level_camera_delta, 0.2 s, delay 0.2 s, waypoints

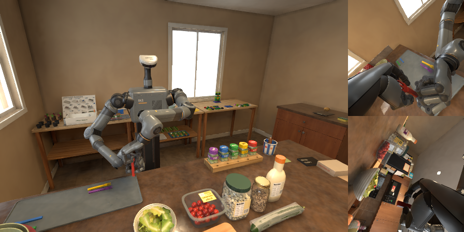R -193 522 691, -5 -1 -100, 95 -32 -4, 2, tips 17 32 107, 25 55 109, 6 45 65, -14 43 57. L -196 473 691, 0 100 0, 98 0 19, 12, tips 17 -27 124, 25 -66 125, 6 -44 75, -13 -40 67. Base. Camera 701, 0 32 95, 100 -1 0

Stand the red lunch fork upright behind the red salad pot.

R500500501500500500498t501504499i499495498m500500500r500499501 L501499501500500500488t500492500i500509500m500500501r500500499 B500500500
